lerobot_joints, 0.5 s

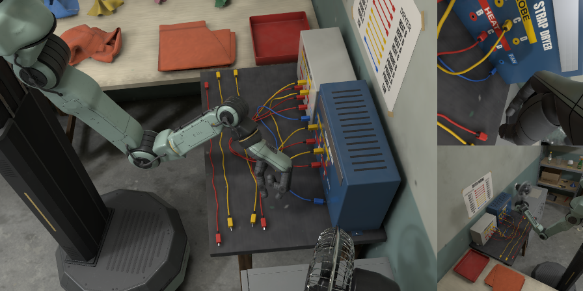R joints -2 23 109 -29 -92 -20, 670 -98 97, -2 -56 -83, 100 -2 -1, 8, tips 20 37 149, 21 75 151, 8 53 90, -13 49 80. Torso joints 592. Base. Camera 713 -761 1222, -16 58 -80, 98 17 -7
{"j1.pos": -2.0, "j2.pos": 23.1, "j3.pos": 109.4, "j4.pos": -28.5, "j5.pos": -92.1, "j6.pos": -20.4, "grip.pos": 7, "thumb_x.pos": 19.6, "thumb_y.pos": 36.9, "thumb_z.pos": 148.9, "index_x.pos": 20.7, "index_y.pos": 75.3, "index_z.pos": 150.5, "middle_x.pos": 8.2, "middle_y.pos": 52.5, "middle_z.pos": 89.7, "ring_x.pos": -13.4, "ring_y.pos": 48.7, "ring_z.pos": 79.6, "t1.pos": 592.3, "forward.pos": 0.0, "left.pos": 0.0, "turn_left.pos": 0.0}

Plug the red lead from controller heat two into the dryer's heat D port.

{"j1.pos": 0.9, "j2.pos": 12.3, "j3.pos": 112.7, "j4.pos": -27.1, "j5.pos": -73.9, "j6.pos": -35.5, "grip.pos": 7, "thumb_x.pos": 19.5, "thumb_y.pos": 37.0, "thumb_z.pos": 148.9, "index_x.pos": 20.4, "index_y.pos": 75.2, "index_z.pos": 150.5, "middle_x.pos": 7.9, "middle_y.pos": 51.9, "middle_z.pos": 89.1, "ring_x.pos": -13.4, "ring_y.pos": 48.7, "ring_z.pos": 79.3, "t1.pos": 592.4, "forward.pos": 0.0, "left.pos": 0.0, "turn_left.pos": 0.0}
